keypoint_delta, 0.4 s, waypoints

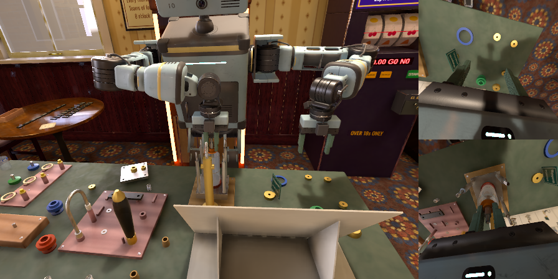R -9 383 661, 0 100 0, 99 0 -13, 19. L 342 414 668, 0 100 0, 99 0 -14, 76. Base. Camera 1346, -2 47 88, 100 5 0

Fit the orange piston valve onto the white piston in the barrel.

R499515500492501502513500498 L439577528498501503498499500 B499500500
